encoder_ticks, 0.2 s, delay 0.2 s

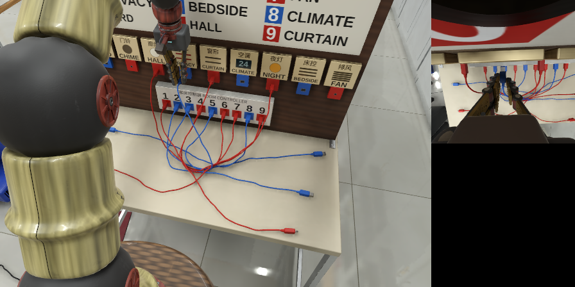R joints -7 30 24 73 -2 47 12, 735 81 239, 10 -1 -99, -7 -100 0, 15. Torso joints 313. Camera -42 -175 820, 66 12 -74, 17 -99 -1
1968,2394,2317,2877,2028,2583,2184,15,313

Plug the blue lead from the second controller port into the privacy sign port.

1970,2402,2314,2867,2030,2583,2175,8,313
